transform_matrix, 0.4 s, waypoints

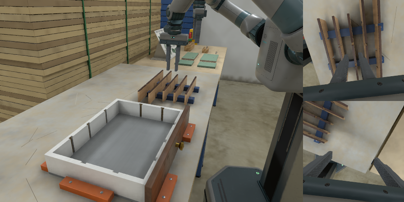R 411 -322 243, 0 0 -100, 0 -100 0, 128. L 543 -63 136, 0 0 -100, 97 -26 0, 30. Base. Camera 562 974 426, 7 -91 -42, -100 -9 1
right matrix: 1.000 0.000 -0.002 0.411 0.000 -1.000 0.002 -0.322 -0.002 -0.002 -1.000 0.243; gripper: 0.128
left matrix: 0.262 0.965 0.003 0.543 0.965 -0.262 0.002 -0.063 0.003 0.003 -1.000 0.136; gripper: 0.030
base: 0.000 0.000 0.000

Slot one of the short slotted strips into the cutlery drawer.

right matrix: 1.000 0.000 -0.002 0.411 0.000 -1.000 0.002 -0.323 -0.002 -0.002 -1.000 0.243
left matrix: 0.269 0.963 -0.004 0.543 0.963 -0.269 0.000 -0.063 -0.001 -0.004 -1.000 0.034
